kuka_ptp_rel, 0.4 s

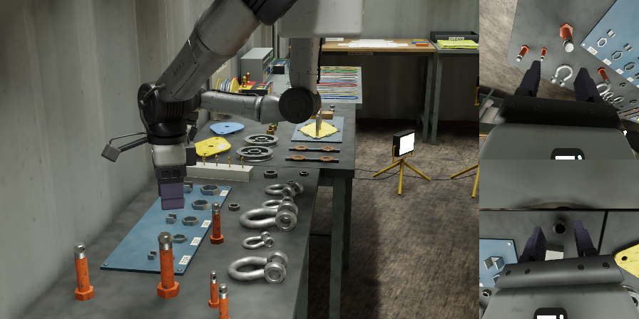R joints -3 -5 14 98 5 -70 -23, 444 -279 70, 43 5 -90, 12 -99 0, 49. L joints 47 90 -94 126 59 -54 65, 256 444 208, 0 0 -100, 33 -94 0, 59. Torso joints 761. Base. Camera -12 1426 597, 14 -94 -31, -99 -14 -2

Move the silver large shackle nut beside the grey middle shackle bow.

R: PTP_REL {A1 0.59, A2 -0.31, A3 0.67, A4 -6.99, A5 0.16, A6 6.41, A7 -1.37}
